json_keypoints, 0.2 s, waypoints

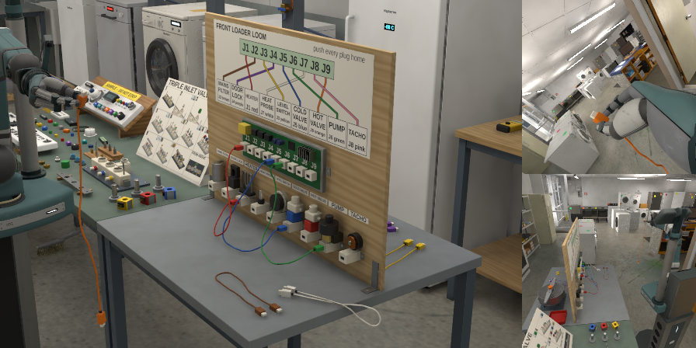R 699 -134 610, 91 38 -18, 38 -93 -5, 5, tips 17 32 125, 18 59 126, 7 45 63. Base. Camera 2029 -994 995, -65 68 -33, 72 69 -1
{"arm": {"points": [589.7, -179.9, 631.7, 693.9, -122.8, 610.9, 703.4, -146.1, 609.7], "thumb": [17.4, 31.9, 124.5], "index": [17.8, 59.1, 125.5], "middle": [6.8, 45.1, 62.6]}, "base": [0.0, 0.0, 0.000]}

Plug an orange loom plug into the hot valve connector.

{"arm": {"points": [589.6, -179.5, 631.7, 694.9, -125.1, 610.8, 702.4, -143.7, 609.9], "thumb": [20.0, 50.0, 118.5], "index": [19.0, 40.7, 118.3], "middle": [6.8, 45.2, 62.6]}, "base": [0.0, 0.0, 0.001]}
